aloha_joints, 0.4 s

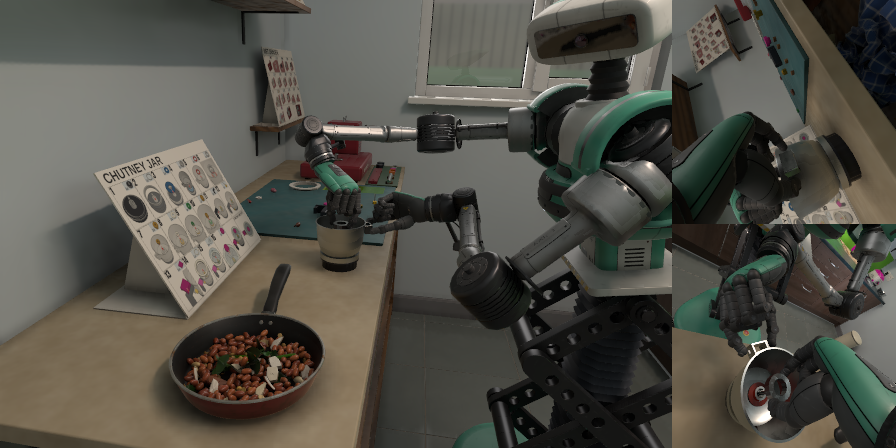R joints 91 15 -76 48 111 -107 -115, 545 -71 909, 4 7 -100, -88 47 0, 19, tips 15 23 124, 15 69 125, 6 45 62, -10 43 56, -22 42 51. L joints 52 10 -83 110 -29 -82 -3, 479 -101 893, 86 40 -30, -42 91 0, 24, tips 15 -20 124, 15 -74 126, 7 -44 74, -10 -40 66, -21 -39 59. Torso joints 215. Base. Camera 394 934 1244, 15 -94 -32, -98 -17 3
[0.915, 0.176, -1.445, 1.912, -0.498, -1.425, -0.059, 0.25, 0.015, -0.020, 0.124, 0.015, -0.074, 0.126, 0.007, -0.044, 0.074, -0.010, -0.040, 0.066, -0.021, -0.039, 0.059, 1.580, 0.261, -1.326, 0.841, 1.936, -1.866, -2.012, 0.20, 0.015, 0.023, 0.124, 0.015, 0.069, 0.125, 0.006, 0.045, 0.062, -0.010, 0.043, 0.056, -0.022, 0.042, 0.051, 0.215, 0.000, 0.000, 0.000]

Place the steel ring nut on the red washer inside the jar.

[0.916, 0.182, -1.441, 1.908, -0.494, -1.413, -0.056, 0.16, 0.015, -0.025, 0.124, 0.015, -0.067, 0.125, 0.007, -0.044, 0.074, -0.010, -0.040, 0.066, -0.021, -0.039, 0.060, 1.580, 0.261, -1.326, 0.841, 1.936, -1.866, -2.011, 0.04, 0.016, 0.035, 0.122, 0.016, 0.058, 0.123, 0.006, 0.044, 0.063, -0.010, 0.042, 0.056, -0.021, 0.041, 0.052, 0.215, 0.000, 0.000, 0.000]
